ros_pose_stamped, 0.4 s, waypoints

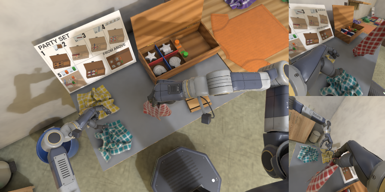R 457 60 307, 18 33 -93, 43 82 38, 0, tips 14 38 125, 24 48 125, 8 49 127, -10 43 56, -22 42 51. L 529 259 146, -34 -59 -73, -86 52 -1, 45, tips 15 -17 124, 24 -77 126, 6 -77 125, -10 -40 66, -22 -39 60. Base. Camera 303 173 946, 29 -14 -95, -47 -88 -1
right_pose: {position: {x: 0.4566, y: 0.0599, z: 0.3074}, orientation: {x: 0.237, y: 0.952, z: 0.186, w: 0.046}}
right_gripper: {position: 0.0000}
right_thumb: {thumb_x: 0.0145, thumb_y: 0.0379, thumb_z: 0.1254}
right_index: {index_x: 0.0244, index_y: 0.0481, index_z: 0.1251}
right_middle: {middle_x: 0.0084, middle_y: 0.0493, middle_z: 0.1267}
right_ring: {ring_x: -0.0101, ring_y: 0.0431, ring_z: 0.0559}
right_little: {little_x: -0.0220, little_y: 0.0420, little_z: 0.0509}
left_pose: {position: {x: 0.5292, y: 0.2591, z: 0.1462}, orientation: {x: 0.456, y: -0.812, z: 0.185, w: 0.315}}
left_gripper: {position: 0.0450}
left_thumb: {thumb_x: 0.0148, thumb_y: -0.0168, thumb_z: 0.1243}
left_index: {index_x: 0.0237, index_y: -0.0767, index_z: 0.1256}
left_middle: {middle_x: 0.0065, middle_y: -0.0770, middle_z: 0.1255}
left_ring: {ring_x: -0.0100, ring_y: -0.0401, ring_z: 0.0659}
left_little: {little_x: -0.0215, little_y: -0.0388, little_z: 0.0597}
base: {forward: 0.0000, left: 0.0000, turn_left: 0.000}

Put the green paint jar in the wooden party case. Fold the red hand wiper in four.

right_pose: {position: {x: 0.4948, y: 0.0728, z: 0.3080}, orientation: {x: 0.282, y: 0.940, z: 0.184, w: 0.054}}
right_thumb: {thumb_x: 0.0165, thumb_y: 0.0574, thumb_z: 0.1185}
right_index: {index_x: 0.0215, index_y: 0.0403, index_z: 0.1218}
right_middle: {middle_x: 0.0057, middle_y: 0.0397, middle_z: 0.1217}
right_ring: {ring_x: -0.0100, ring_y: 0.0427, ring_z: 0.0559}
right_little: {little_x: -0.0216, little_y: 0.0420, little_z: 0.0509}
left_pose: {position: {x: 0.5042, y: 0.2417, z: 0.1531}, orientation: {x: 0.384, y: -0.906, z: 0.099, w: 0.150}}
left_gripper: {position: 0.0452}
left_thumb: {thumb_x: 0.0149, thumb_y: -0.0166, thumb_z: 0.1243}
left_index: {index_x: 0.0236, index_y: -0.0759, index_z: 0.1256}
left_middle: {middle_x: 0.0064, middle_y: -0.0771, middle_z: 0.1254}
left_ring: {ring_x: -0.0100, ring_y: -0.0401, ring_z: 0.0660}
left_little: {little_x: -0.0206, little_y: -0.0388, little_z: 0.0588}
base: {forward: 0.0000, left: 0.0001, turn_left: 0.000}
